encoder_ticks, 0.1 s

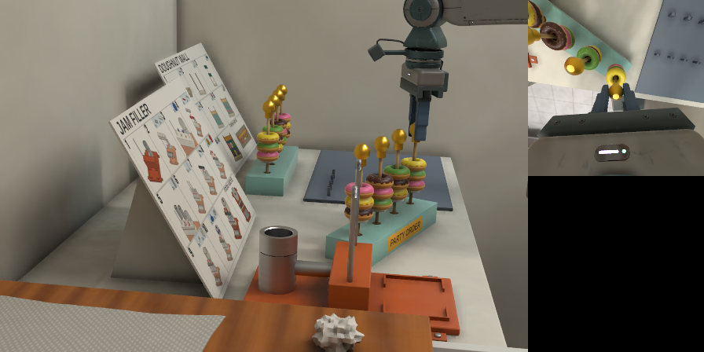R joints -72 60 -94 108 60 85 143, 503 122 177, 1 0 -100, 2 -100 0, 25. Torso joints 520. Base. Camera 923 1522 485, -9 -96 -27, -100 9 2
1230,2731,973,3275,2735,3010,3676,25,520,0,0,2048

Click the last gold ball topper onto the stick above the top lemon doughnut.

1230,2738,983,3277,2743,3003,3679,0,520,0,0,2048
